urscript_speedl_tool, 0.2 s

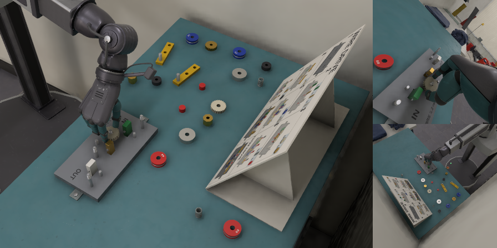R -181 841 661, 0 100 0, -45 0 -89, 17, tips 15 17 122, 16 65 123, 7 33 70, -8 29 65, -17 31 57. Base. Camera 890, 1 77 63, 100 -1 0

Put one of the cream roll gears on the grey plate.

speedl(in_tool([0.001, -0.003, 0.024, 0.00, 0.00, 0.00]), a=5)
rq_move(251)
set_thumb([0.000, 0.000, 0.000])
set_index([0.000, 0.000, 0.000])
set_middle([0.000, 0.000, 0.000])
set_ring([0.000, 0.000, 0.000])
set_little([0.000, 0.000, 0.000])
set_base([0.000, 0.000, 0.00])
